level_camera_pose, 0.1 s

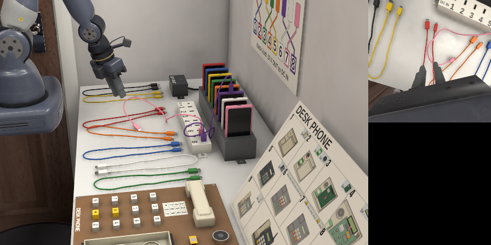R -210 640 1509, 28 96 10, 70 -13 -70, 22. Base. Camera 1535, 0 44 90, 100 1 0
R447660627528596510570487430022 B500500500

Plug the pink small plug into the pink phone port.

R448659626534593510560486421022
